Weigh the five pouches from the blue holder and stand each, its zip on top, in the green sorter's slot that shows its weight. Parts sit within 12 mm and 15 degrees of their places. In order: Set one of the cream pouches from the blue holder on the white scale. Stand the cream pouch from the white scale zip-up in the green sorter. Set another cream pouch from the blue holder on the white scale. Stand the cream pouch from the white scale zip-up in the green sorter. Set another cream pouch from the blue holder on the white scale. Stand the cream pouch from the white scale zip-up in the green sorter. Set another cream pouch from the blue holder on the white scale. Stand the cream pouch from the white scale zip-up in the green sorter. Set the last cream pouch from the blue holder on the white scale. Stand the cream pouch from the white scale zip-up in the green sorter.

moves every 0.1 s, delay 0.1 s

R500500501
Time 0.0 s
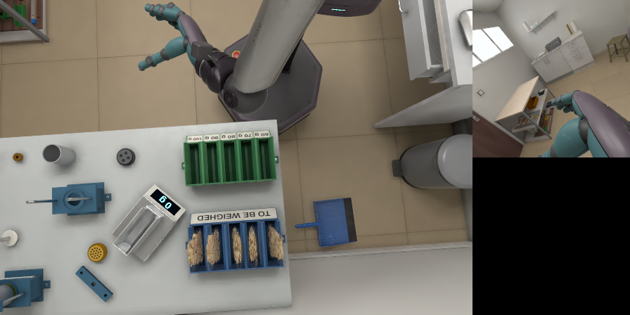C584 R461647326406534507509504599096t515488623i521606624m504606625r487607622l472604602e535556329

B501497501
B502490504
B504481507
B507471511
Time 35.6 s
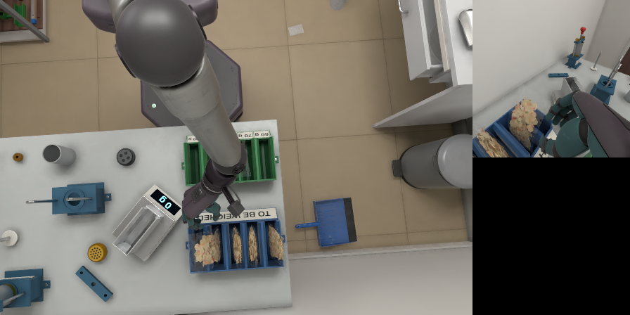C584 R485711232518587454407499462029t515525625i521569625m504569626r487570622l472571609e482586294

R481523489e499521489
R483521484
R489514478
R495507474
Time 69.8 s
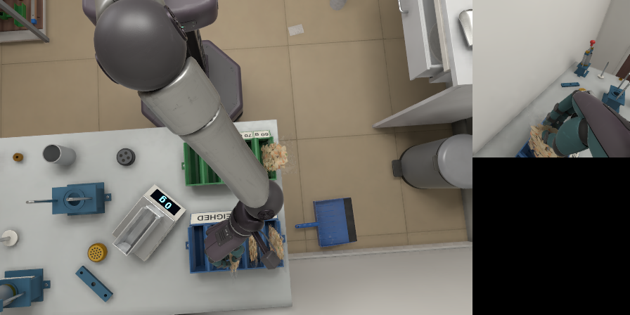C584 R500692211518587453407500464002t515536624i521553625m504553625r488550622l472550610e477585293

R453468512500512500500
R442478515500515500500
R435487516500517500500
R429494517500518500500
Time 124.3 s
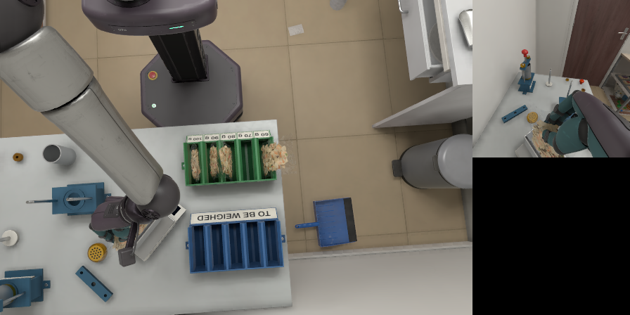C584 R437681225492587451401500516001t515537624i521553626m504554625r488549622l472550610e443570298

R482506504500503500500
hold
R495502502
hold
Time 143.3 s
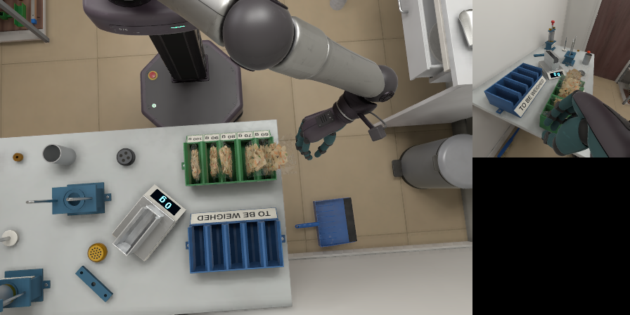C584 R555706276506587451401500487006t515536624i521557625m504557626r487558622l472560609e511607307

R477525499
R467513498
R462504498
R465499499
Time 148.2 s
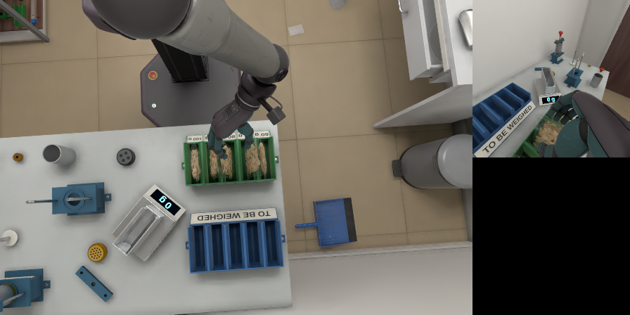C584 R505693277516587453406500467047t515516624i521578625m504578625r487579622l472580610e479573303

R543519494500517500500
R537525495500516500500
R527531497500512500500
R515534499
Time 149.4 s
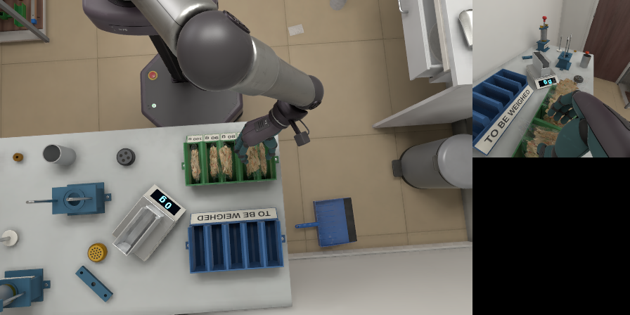C584 R518715274506587450401499488048t515515624i521578625m504578625r487579622l472581609e496598297

hold
hold
hold
R501499501
R503498501
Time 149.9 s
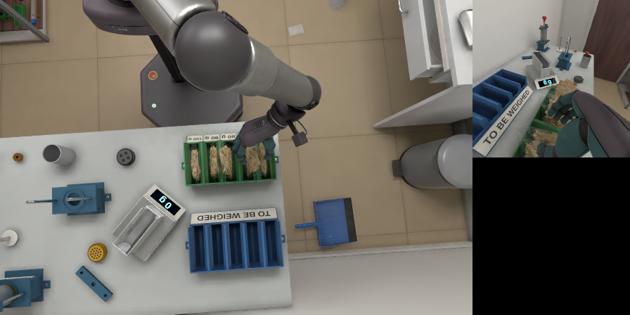C584 R517715274506587451401499488048t515515624i521578625m504578625r487579622l472581609e496598297

R504496502
R504493502
R502485501
R501476501
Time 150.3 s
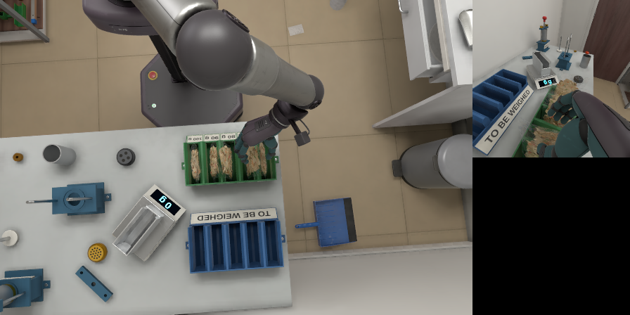C584 R518714274506587451401499488048t515515624i521578625m504578625r487579622l472581609e496598297

R499467501
R498462501
R492463502500497500500
R484466503500494500500t500506500i500495500m500495500r500494500l500495500
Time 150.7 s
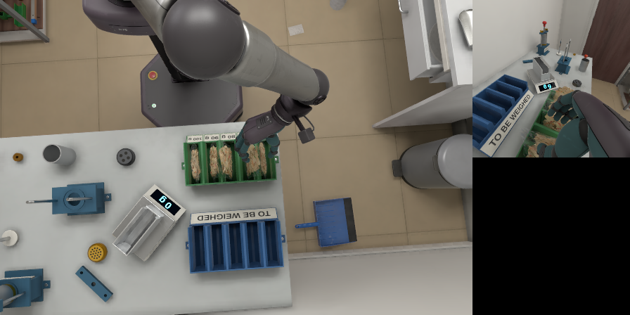C584 R519706274506587451401500488048t515515624i521578625m504578625r487579622l472581609e493591298

R471471506500489500500l500491500
R463476507500485500500m500495500r500494500l500496500
R460481508500484500500t500504500i500496500m500495500r500495500l500496500
R462486507500485500500t500503500i500496500
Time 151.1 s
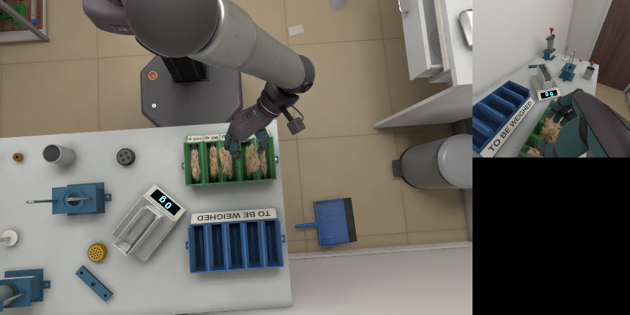C584 R512696275511587451402500478038t515521624i521574625m504573625r487573622l472574610e486580301

R470491506500488500500t500499500i500501500m500499500
R479495505500492500500t500504500i500498500m500499500
R488497504t500502500
R494498503500498500500t500503500i500498500
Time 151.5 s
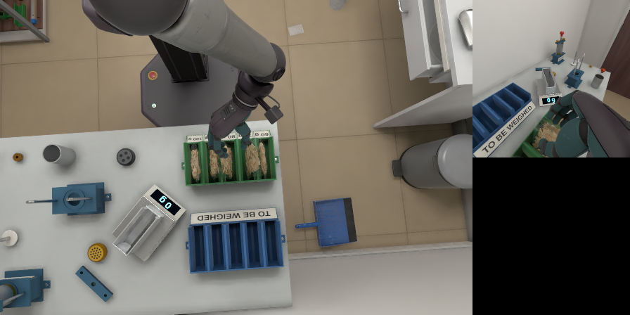C584 R503693277518587453407500464033t515522624i521572625m504570625r487570622l472572610e479572303

Rt500499500i500501500
R498499501t500499500i500499500
Ri500499500
hold
Rt500494500i500507500m500507500r500507500l500507500
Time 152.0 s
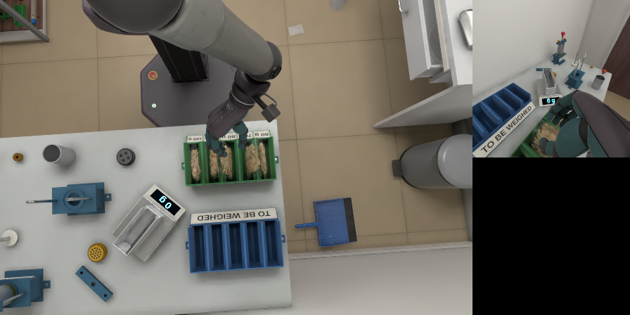C584 R501692278518587454407500462030t515524624i521569625m504569625r487570622l472572610e478572304

R503501500500502500500t500491500i500509500m500509500r500509500l500509500
R508502499500504500500
R518505498500507500500t500496500
R527509496500511500500
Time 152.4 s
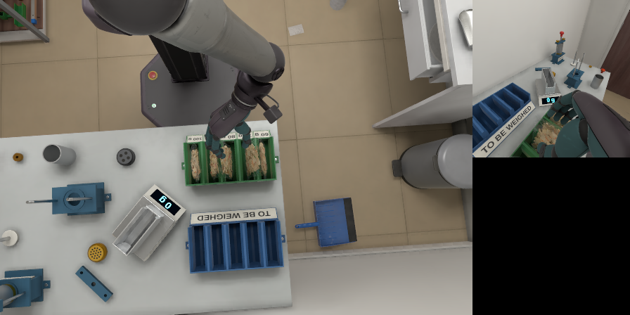C584 R503693277517587453406500465047t515516624i521578625m504578625r487578622l472580610e479572303

R537514495500515500500
R542518494500517500500
R538524495500515500500
R528530497500512500500
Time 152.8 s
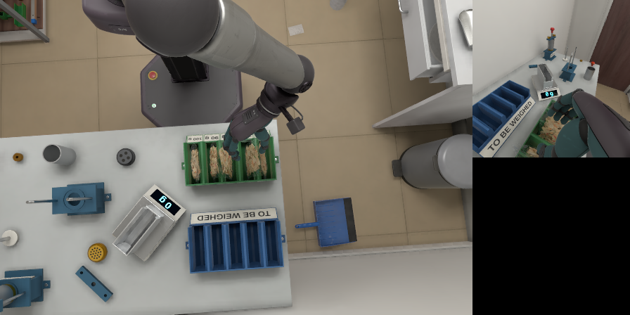C584 R514697275510587451402499480048t515515624i521578625m504578625r487579622l472581610e486580301

R516534499
R507535500
R501533500
R498530501
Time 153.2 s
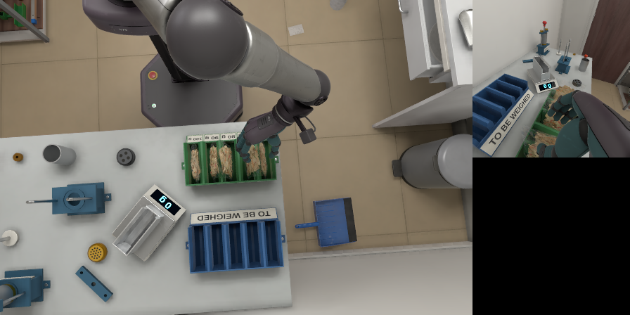C584 R519708274505587451401499488048t515515624i521578625m504578625r487579622l472581610e494592299

R496521501
R494512501
R492505501
R492501500
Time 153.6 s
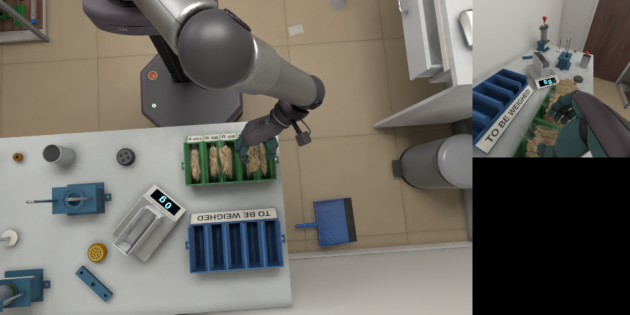C584 R519715274506587451401499488048t515515624i521578625m504578625r487579622l472581610e497598297

R492500500
R493500500
R496499501
R500499501
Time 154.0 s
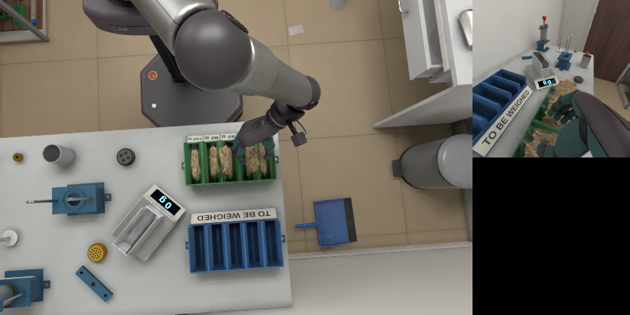C584 R516715274506587451401499488048t515515624i521578625m504578625r487579622l472581610e496598297

R503499501
R505499501
R505499501
R505498501
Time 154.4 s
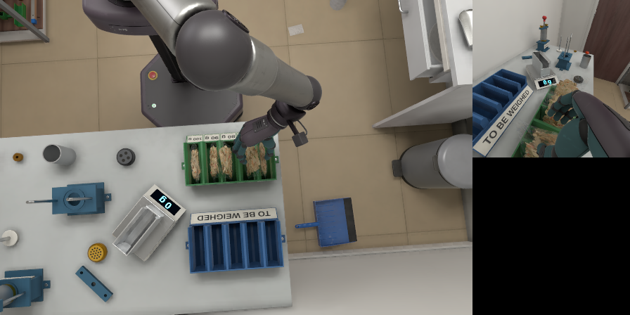C584 R517715274506587451401499488048t515515624i521578625m504578625r487579622l472581610e496598297

hold
hold
hold
hold
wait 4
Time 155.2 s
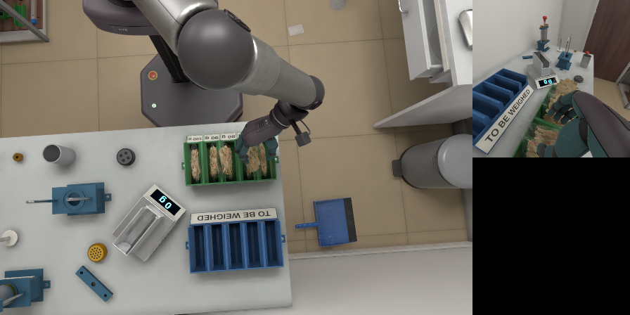C584 R519715274506587451401499488048t515515624i521578625m504578625r487579622l472581610e497598297

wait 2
R498500501
R496500501
R494500501
R493500501
R493499500
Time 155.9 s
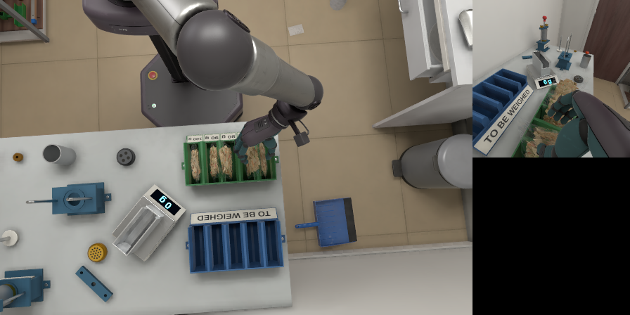C584 R518715274506587451401499488048t515515624i521578625m504578625r487579622l472581610e496598297

R493499500
R493499500
R493500501
hold
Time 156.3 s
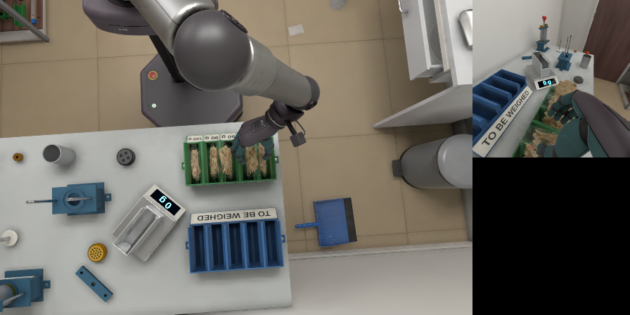C584 R516715274506587451401499488048t515515624i521578625m504578625r487579622l472581610e495597297

hold
hold
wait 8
R501499501
R502499501
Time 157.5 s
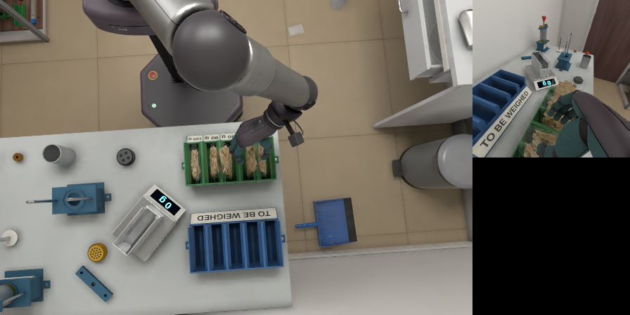C584 R515715274506587451401499488048t515515624i521578625m504578625r487579622l472581610e495597297

R504498501
R505498501
R505498501
R505499501
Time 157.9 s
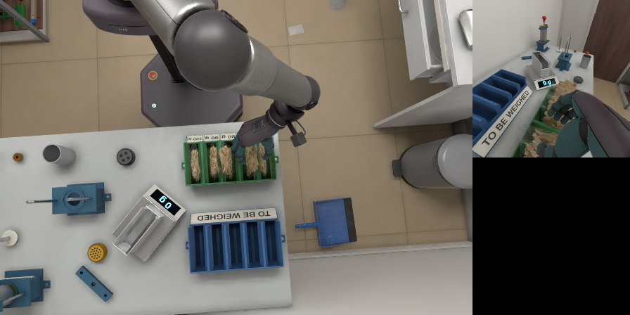C584 R517715274506587451401499488048t515515624i521578625m504578625r487579622l472581610e496598297

hold
hold
hold
hold
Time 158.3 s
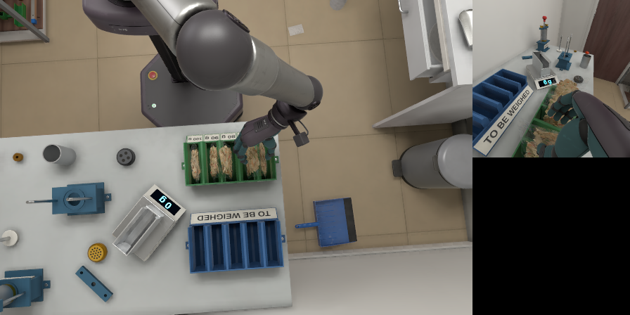C584 R518715274506587451401499488048t515515624i521578625m504578625r487579622l472581610e496598297

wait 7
R498499501
R496499501
R495499501
R494500501
R494500501
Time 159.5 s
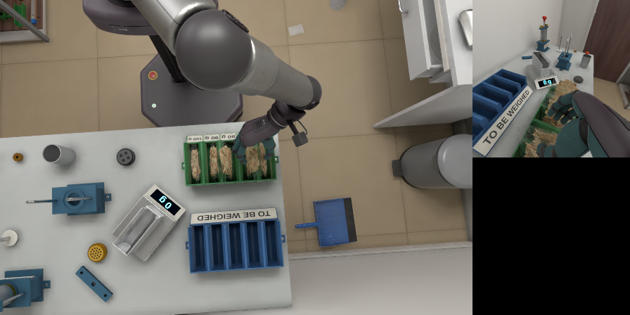C584 R517715274506587451401499488048t515515624i521578625m504578625r487579622l472581610e496598297

R493500500
R493499500
R493499500
R494499501
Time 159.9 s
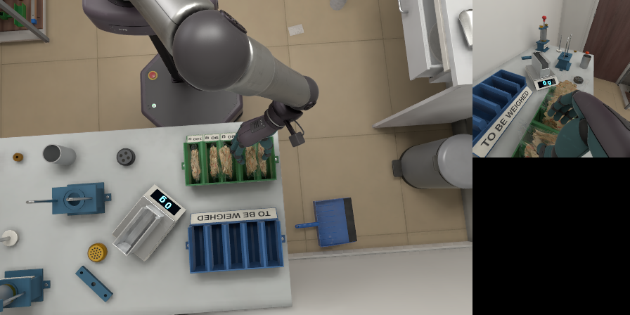C584 R515715274506587451401500488048t515515624i521578625m504578625r487579622l472581610e495597297

R494500501
hold
hold
hold
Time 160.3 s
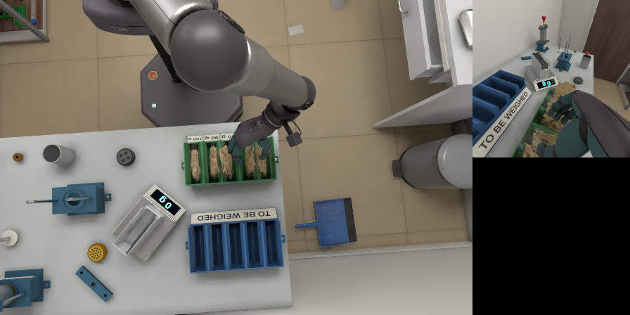C584 R514715274506587451401499488048t515515624i521578625m504578625r487579622l472581610e495597296

hold
hold
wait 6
R500499501
R501499501
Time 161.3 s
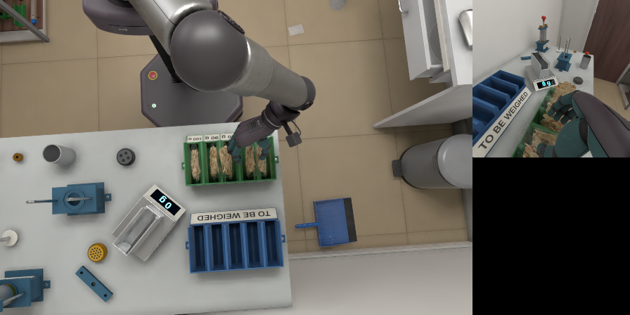C584 R514715274506587451401499488048t515515624i521578625m504578625r487579622l472581610e495597296

R502499501
R502499501
R503499501
R503499501
